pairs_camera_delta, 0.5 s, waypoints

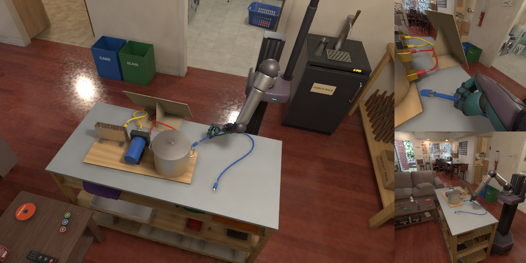R 82 29 1634, -47 67 57, -41 -74 54, 0, tips 16 39 125, 24 56 126, 5 49 126, -10 43 56, -22 42 51. Base. Camera 1325, 4 -66 -75

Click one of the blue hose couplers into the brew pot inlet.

position x=+96 y=+45 z=-17 rotation rx=+1.4 ry=+1.7 rz=-3.5 thumb thumb_x=+2 thumb_y=+26 thumb_z=-11 index index_x=-4 index_y=-14 index_z=-5 middle middle_x=+0 middle_y=-13 middle_z=-7 ring ring_x=+0 ring_y=+0 ring_z=+0 little little_x=+0 little_y=+0 little_z=+0 | base forward=+0 left=+0 turn_left=+0.0
